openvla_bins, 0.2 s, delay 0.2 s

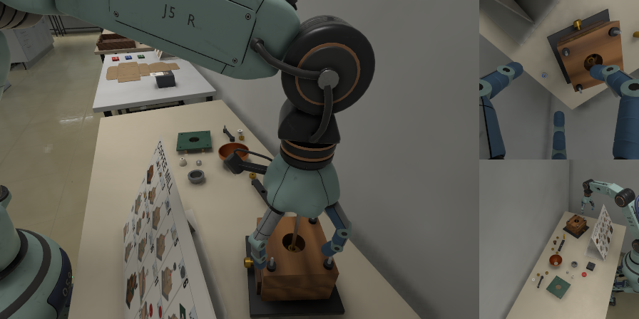R 77 117 370, 1 81 58, 78 -37 51, 96, tips 0 -61 146, 47 27 147, -47 27 147. Base. Camera 1303, -1 -82 -57

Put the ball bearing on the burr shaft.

139 162 129 128 117 121 113 128 133 128 122 125 121 134 125 121 128 128 128
